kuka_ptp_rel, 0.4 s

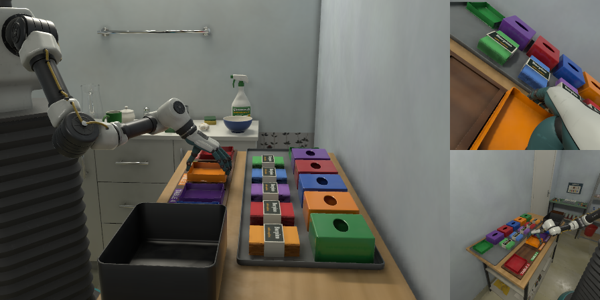R joints -10 42 106 8 -71 66, 397 -486 48, 5 2 -100, 65 -76 2, 96, tips 16 -20 118, 21 111 122, 4 109 123, -13 108 121, -28 102 103. Torso joints 399. Base. Camera -493 -1441 486, 68 68 -28, 70 -71 -1

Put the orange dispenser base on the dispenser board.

PTP_REL {A1 0.01, A2 -0.94, A3 -1.08, A4 -0.92, A5 1.21, A6 -0.44}
